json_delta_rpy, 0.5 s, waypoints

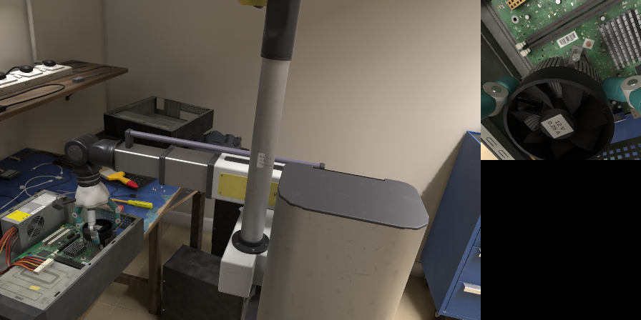R 36 613 108, -4 -14 -99, 91 40 -10, 76, tips 0 -47 146, 40 23 146, -39 22 146. Camera -785 93 784, 90 15 -41, 21 -97 10

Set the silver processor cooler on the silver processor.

{"arm": {"position": {"x": 0.4, "y": 0.3, "z": -49.1}, "rotation": {"roll": -0.4, "pitch": 0.1, "yaw": 0.0}, "grip": 0.43, "thumb": {"thumb_x": 0.0, "thumb_y": 25.7, "thumb_z": -5.8}, "index": {"index_x": -31.2, "index_y": -17.9, "index_z": -10.7}, "middle": {"middle_x": 31.0, "middle_y": -17.8, "middle_z": -11.0}}}
